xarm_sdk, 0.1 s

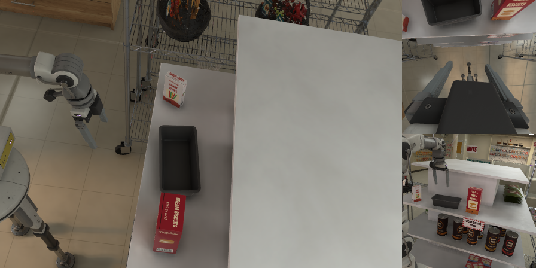R 445 17 1394, 23 -3 -97, -13 -99 0, 80. Camera 637 -593 2410, 8 54 -84, 99 8 14
arm.set_servo_cartesian([445.3, 17.1, 1394.3, 179.9, -13.5, -7.6])
arm.set_gripper_position(850)

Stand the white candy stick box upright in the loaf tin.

arm.set_servo_cartesian([466.1, 67.0, 1381.1, 179.9, -18.1, -10.6])
